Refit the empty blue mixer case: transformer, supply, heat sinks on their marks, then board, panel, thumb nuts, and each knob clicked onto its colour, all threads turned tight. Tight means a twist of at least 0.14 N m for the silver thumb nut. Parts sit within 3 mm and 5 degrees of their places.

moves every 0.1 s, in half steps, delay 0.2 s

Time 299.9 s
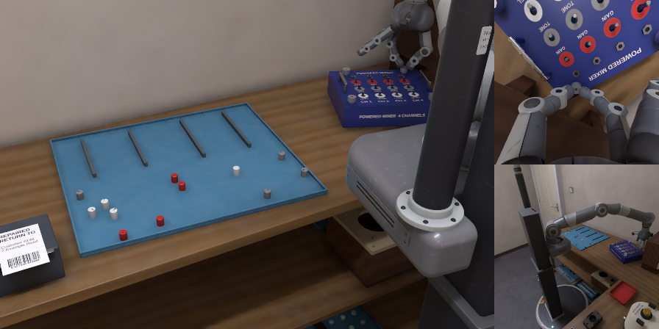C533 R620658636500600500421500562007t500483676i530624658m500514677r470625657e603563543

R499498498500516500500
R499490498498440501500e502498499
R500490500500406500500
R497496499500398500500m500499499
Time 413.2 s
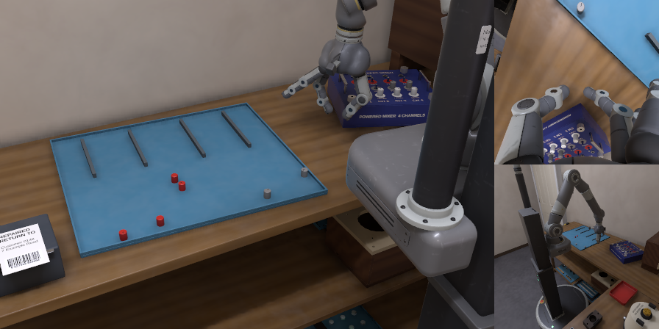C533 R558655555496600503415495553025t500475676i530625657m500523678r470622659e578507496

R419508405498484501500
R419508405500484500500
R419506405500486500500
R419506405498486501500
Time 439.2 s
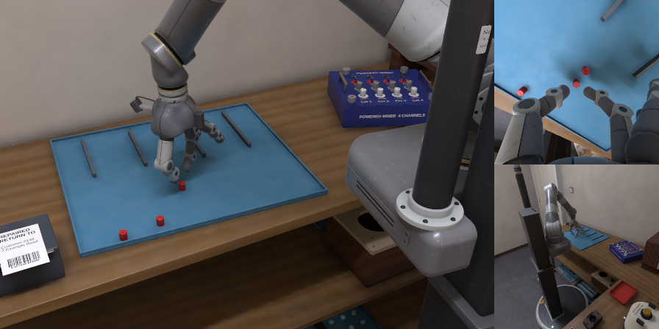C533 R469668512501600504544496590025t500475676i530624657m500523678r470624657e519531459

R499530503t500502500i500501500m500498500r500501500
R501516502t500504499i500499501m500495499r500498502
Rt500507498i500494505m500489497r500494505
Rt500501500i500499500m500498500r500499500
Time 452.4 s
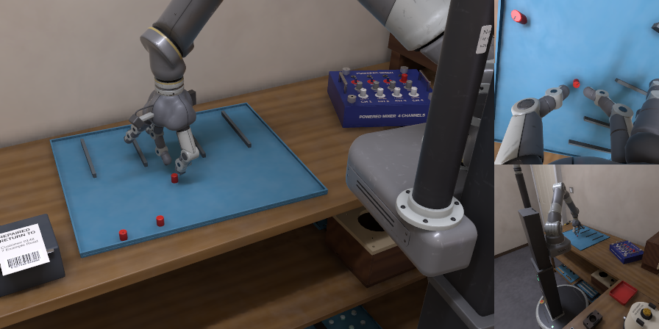C533 R465668520497600503430496571025t500475675i530624657m500523678r470624657e524530477

hold
hold
R500516500
R498534501t500502500m500498500
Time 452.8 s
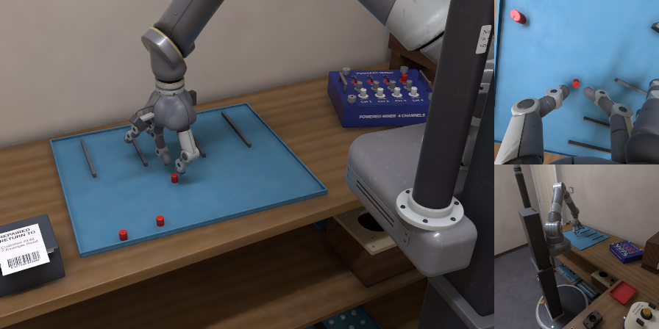C533 R465668520497600503430496571025t500475675i530624657m500523678r470624657e524530478

R498538501i500499501m500495499r500499501
R498528501i500500499m500498500r500501500
R500516500t500503499i500499501m500495498r500499501
Rt500501500i500501499m500501500r500500499
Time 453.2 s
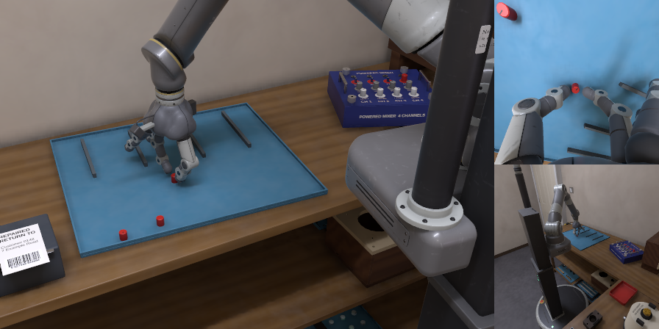C533 R464675520497600503430496571021t500476675i530624658m500520678r470624657e522533479

hold
Rt500502501m500498501r500502498
Rt500503501
R500500500500502500500t500504500m500496500
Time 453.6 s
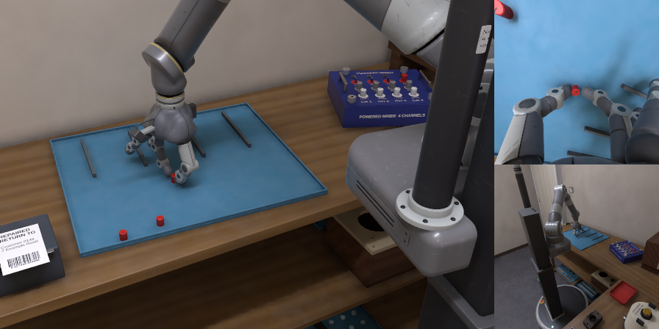C533 R464676520497600503430496571019t500477675i530624657m500520677r470620661e521534480

Rt500505500m500496500
Rt500501500m500499500
Rt500504498i500498502m500493497r500503498
Rt500508496i500493506m500486494r500499501
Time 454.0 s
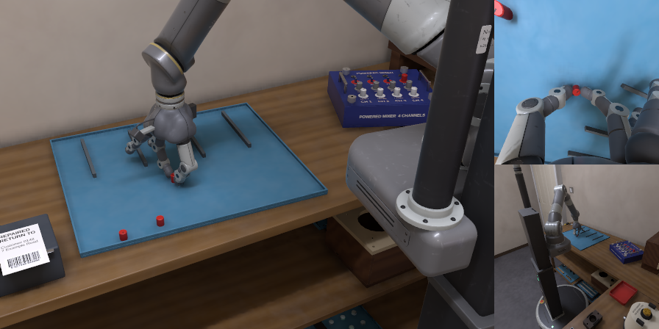C533 R464676520497600503431496572013t500481676i530625657m500517678r470621661e521534479

Rt500511495i500493506m500483492r500494505
Ri500492506m500484493r500492506
Ri500492506r500491507
Ri500492506r500493505
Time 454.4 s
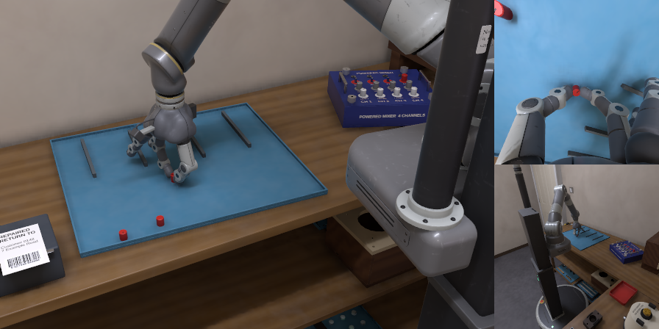C533 R464676520497600503431496572010t500482675i530618662m500515677r470618663e521534479

Ri500492505r500492505
Ri500492505r500495503
R502494499i500492505r500495503
R503474501i500492505r500494503
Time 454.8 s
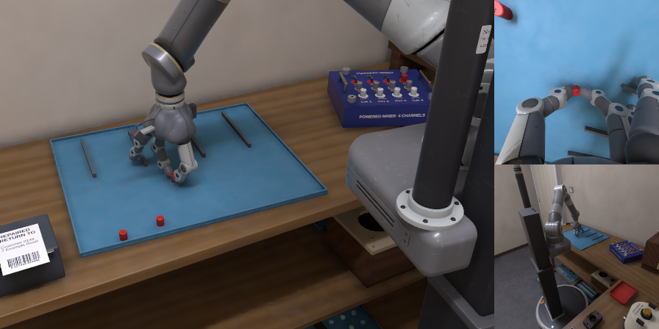C533 R464676520497600503431496572010t500482675i530608669m500515677r470608670e521534479

R505448504i500493504e518472483
R518422512r500495502
R535406522r500495502
R558410543i500498501r500495502
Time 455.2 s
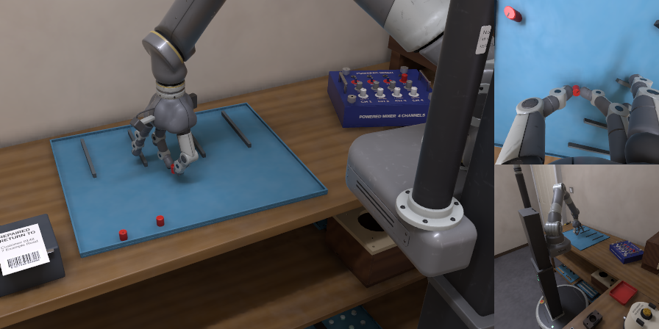C533 R465668521496600503431495572010t500482675i530600675m500515677r470601673e523531478

R581430558
R595458568499502498500
R604482574
R605496576499504498500i500499500r500498501
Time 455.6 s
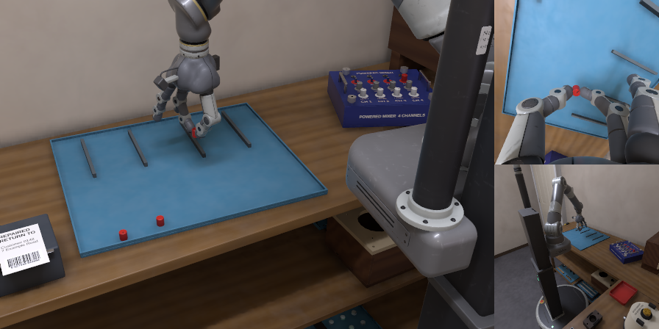C533 R480650531496600503431495572010t500482675i530598675m500515677r470596675e536518478

R605500576
R604500574502502499500
R605500576502502499500i500498501
R605500576
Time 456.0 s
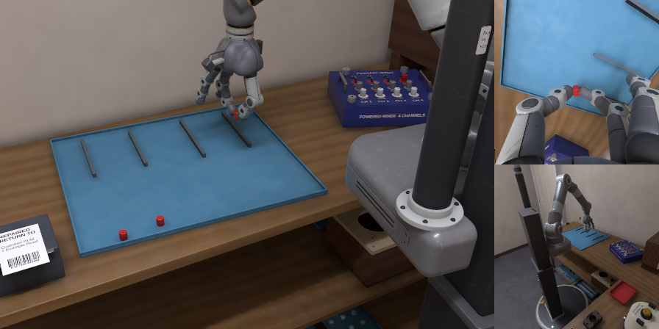C533 R503649548497600503432496574010t500482675i530596676m500515677r470595676e547514486

R605500576499502498500e533502538
R604500574499504498500e532504536
R604500574e535508541
R605500576502502499500e538510542
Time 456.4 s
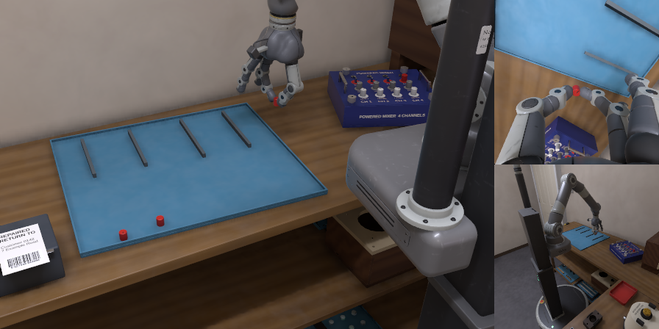C533 R527649565497600503433496575010t500482675i530595677m500515677r470595676e556513494

R605500576e539512543
R604500574500502500500e540516545
R604500574500504500500e540520545
R605500576e540524545
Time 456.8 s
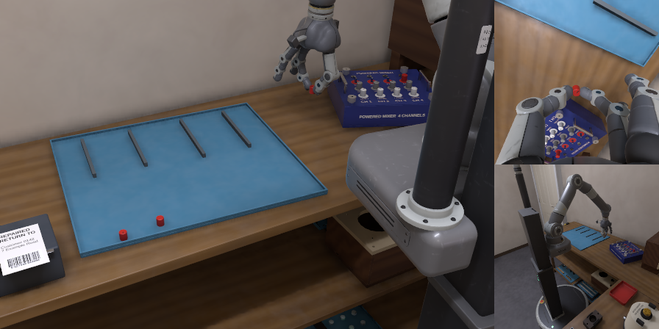C533 R550649581497600503434496575010t500482675i530594677m500515677r470595676e565516504

R605500576502502499500e542528547
R604500574e544532547
R604500574502502499500e545536549
R605500576503504501500e547542548
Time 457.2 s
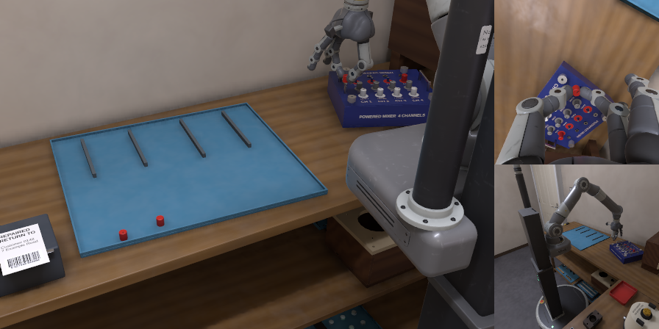C533 R574649598497600503436496577010t500482675i530594677m500515677r470595676e574521515

R603502573e547546548
R593508565500502500500
R576518555
R545528534
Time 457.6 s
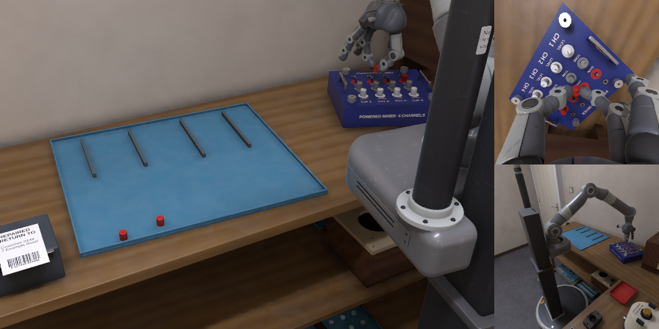C533 R597650615497600503437496578010t500482675i530594677m500515677r470594676e585531526

R519528514
R504518502
R500508500
hold
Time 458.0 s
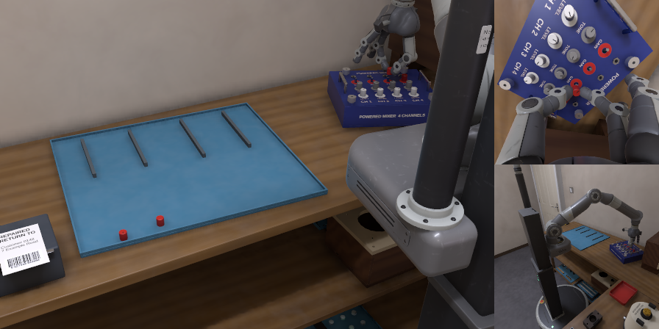C533 R606655621497600503438496578010t500482675i530594677m500515677r470594676e591540533

R497502499
R497500499
hold
hold
